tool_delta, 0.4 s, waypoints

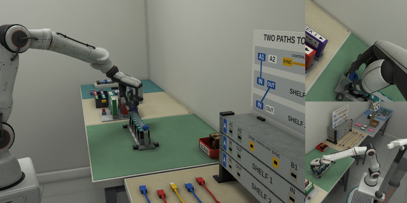R -119 429 1548, 4 100 1, 97 -4 24, 1, tips 9 49 177, 35 81 179, 9 63 99, -14 58 89, -31 58 80. Base. Camera 530, -1 25 97, 100 4 0

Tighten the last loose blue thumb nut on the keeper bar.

R500500501500500500499t515507497i490492496m500500499r500500500l501500500 B500500500
